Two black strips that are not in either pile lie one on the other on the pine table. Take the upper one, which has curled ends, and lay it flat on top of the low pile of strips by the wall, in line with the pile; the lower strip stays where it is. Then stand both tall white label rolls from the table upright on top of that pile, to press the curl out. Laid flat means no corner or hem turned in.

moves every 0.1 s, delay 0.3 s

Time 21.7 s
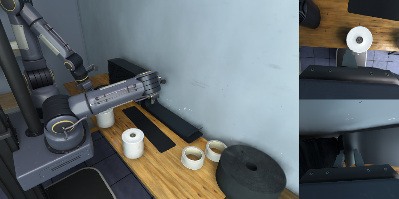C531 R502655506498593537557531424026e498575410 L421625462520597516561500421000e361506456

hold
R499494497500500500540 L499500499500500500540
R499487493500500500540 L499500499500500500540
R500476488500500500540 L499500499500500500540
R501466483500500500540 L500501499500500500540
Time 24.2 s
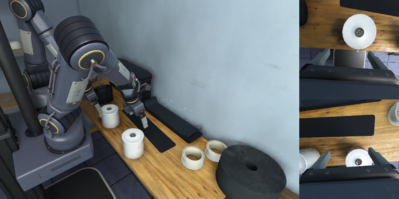C531 R486629417518597518561503421110e463522349 L426637455520597516561500421110e380509443

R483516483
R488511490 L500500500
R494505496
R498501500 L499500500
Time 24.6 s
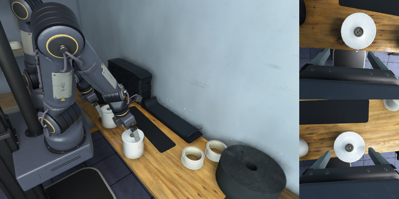C531 R478636403520597516561500421110e452516350 L426638455520597516561500421110e382510442

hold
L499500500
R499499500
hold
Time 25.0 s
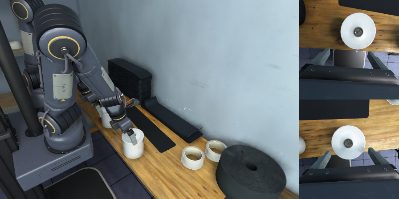C531 R476638401520597516561500421110e453517349 L426638455520597516561500421110e382510442

L501500500
L504500500
L509499499
L514499498
L514500498
L511500498
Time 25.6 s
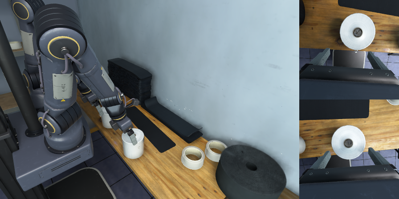C531 R476638401520597516561500421110e453517349 L427638455520597516561500421110e383511441

L506499499
hold
hold
L499500500
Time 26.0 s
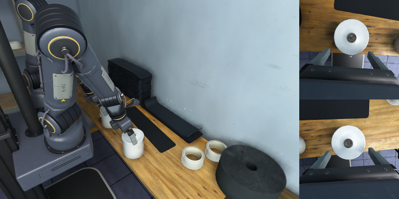C531 R476638401520597516561500421110e453517349 L433638454520597516561500421110e386512442

hold
R499501500 L500502500
R500505501 L501506501
R501510502 L502511503
R502513503 L503514503
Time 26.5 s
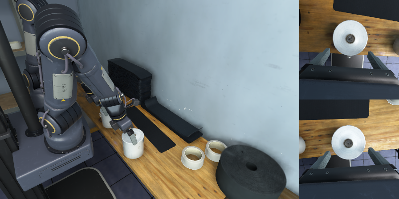C531 R476638401520597516561500421110e453517349 L434638454520597516561500421110e387512442

R502515503e530522492 L504516504
R501515503e530523492 L504516504
R502514503 L505514505
R503514504 L506514506
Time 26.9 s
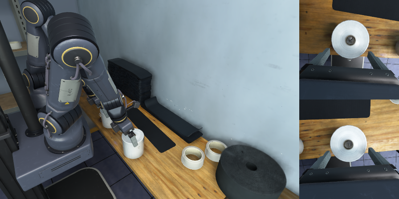C531 R477642402520597516561500421110e461522348 L435643455520597516561500421110e392514440

R505513505 L508513507
R506512505 L509510508
R506509506 L509508508
R505506506 L508505507
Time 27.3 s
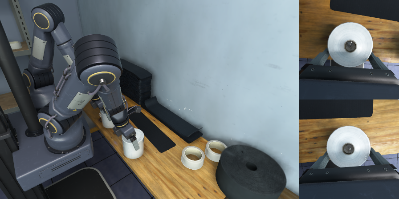C531 R478649403520597516561500421110e473532345 L438650457520597516561500421110e401519439

R504504504 L505503505
hold
hold
L499499500
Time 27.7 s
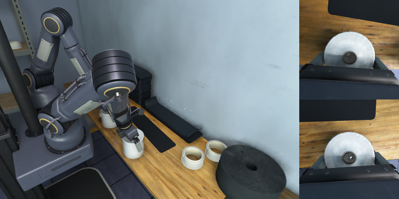C531 R481653406520597516561500421110e480538346 L442653460520597516561500421110e407523442

hold
hold
hold
R498499501
hold
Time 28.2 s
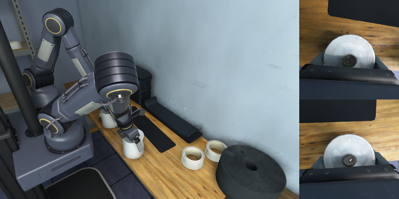C531 R482654406520597516561500421110e481539346 L443654461520597516561500421110e408523442

hold
hold
R499499500500500500479 L499500500500500500479
hold
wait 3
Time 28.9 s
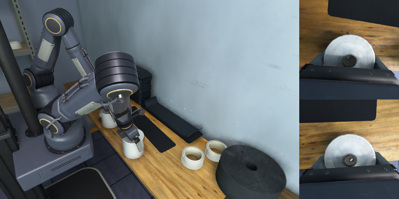C531 R482654406520597516561500421110e481539346 L443654461520597516561500421110e408523442

hold
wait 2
R501494501 L501494501
R504487502 L503487502
R510475505 L509476504
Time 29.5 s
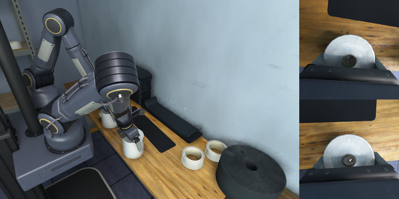C531 R482654406520597516561500421103e481539346 L443654461520597516561500421102e408523442

R516467508 L515465506
R526465513e480483502 L525467509
R536472516e496498499 L534474512
R543483518e512511501 L542484515
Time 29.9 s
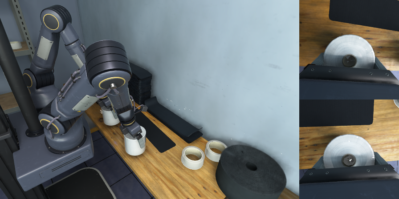C531 R484649407519597515561500421103e476533347 L445649462520597516561501421102e404520445

R545491520e521519505 L545490517
R545493520 L545494518
R545493520 L545494517
R545492520 L544493517
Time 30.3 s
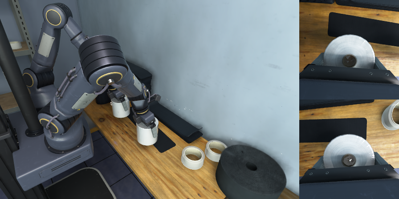C531 R502639415520597515561500421103e474531347 L462639468520597516561501421102e403518454

R544493520 L544494517
R542496520e524526514 L543496518
R538499520 L539499518
R536502520 L536501519
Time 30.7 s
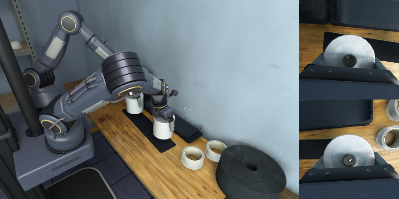C531 R522638424520597515561500421103e484540351 L482638476519597516561501421102e412525461

R532504521 L532504519
R527506520 L528506519
R526507520 L526507520
R525507514e513524518 L522508520
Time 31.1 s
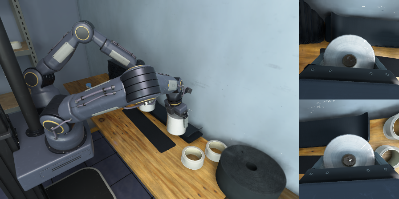C531 R539640433519597515561500421103e494551358 L498640484519597515561500421102e422536466

R522506507 L517507519
R516502499 L506504516
R510500493 L497501513
R507500490 L493501511
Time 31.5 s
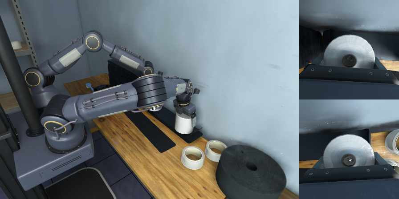C531 R550645440520597515561500421103e500561367 L509645493520597515561500421102e429547471

R505502492 L494502507
R501502496 L496503503
R499502499 L497503501
L498500500
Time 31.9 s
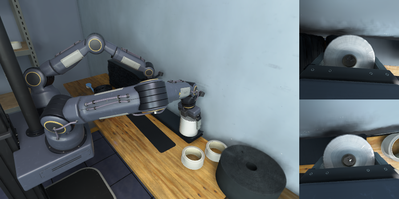C531 R556648438520597516561500421103e501565368 L509648499520597516561500421102e430551475

hold
hold
R499500499
R499501499
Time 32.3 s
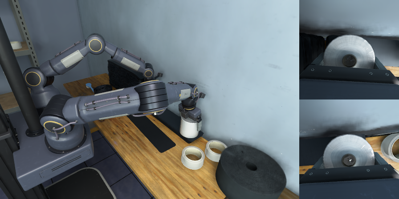C531 R556649437520597516561500421103e502566367 L509649499520597516561500421102e431552476

hold
R498501500
hold
hold
R499496500 L498496500
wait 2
R498496500
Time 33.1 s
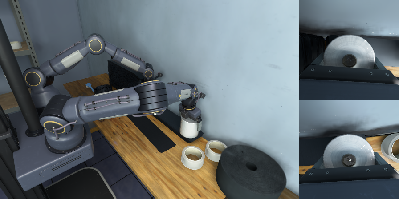C531 R556649437520597516561500421103e502566367 L509649499520597516561500421102e431552476

R498495500 L498496500
hold
hold
hold
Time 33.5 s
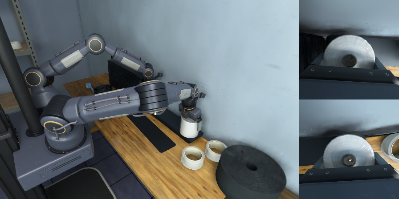C531 R556649437520597516561500421103e502566367 L509649499520597516561500421102e431552476

hold
R498495500 L498496500
hold
hold
hold
R498499500500500500510 L498499500500500500510
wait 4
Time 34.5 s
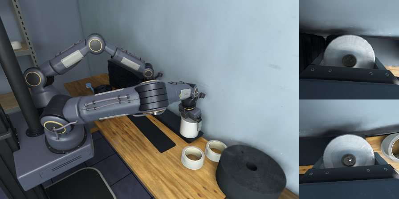C531 R556649437520597516561500421103e502565367 L509649499520597516561500421102e431551476

hold
R498499499 L498499499
R496498497 L496496498
R492493494 L492490495
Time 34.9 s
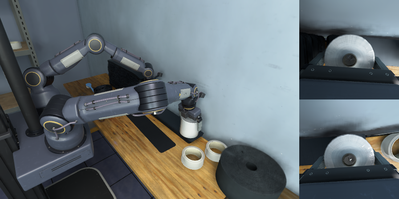C531 R556649438520597516561500421110e502565368 L509649499520597516561500421110e431551476

R487481491 L487480492
R482470488 L482470488
R478463485 L478463485
R477463484e482473481 L477463484
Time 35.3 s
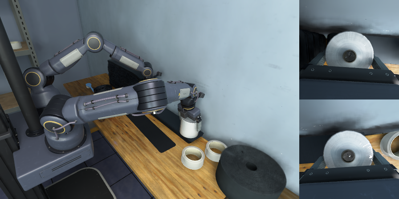C531 R554647436520597516561500421110e501564366 L507647497520597516561500421110e430549475

R479465486e483477483 L479466486
R483470488e484480487 L483471488500500500500
R488480492e489487492 L488480492
R493489496 L492488496
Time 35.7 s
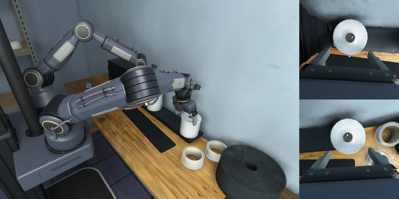C531 R545632429520597516561500421110e494552358 L498631491520597516561500421110e421536471

R496495499 L496495499
R498498500
hold
hold
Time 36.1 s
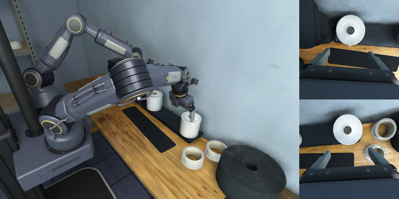C531 R541625426520597516561500421110e489545354 L494624488520597516561500421110e414529469

hold
hold
hold
hold
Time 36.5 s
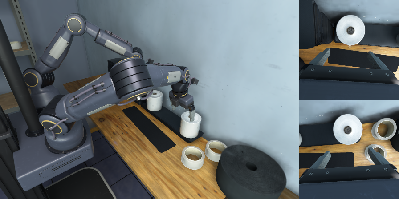C531 R541625426520597516561500421110e489545354 L494624488520597516561500421110e414528469

hold
hold
hold
hold
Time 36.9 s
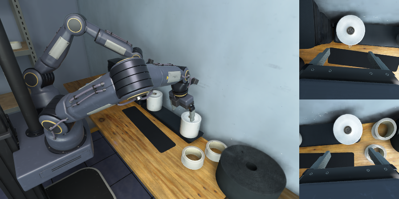C531 R541625426520597516561500421110e489545354 L494624488520597516561500421110e414528469

done
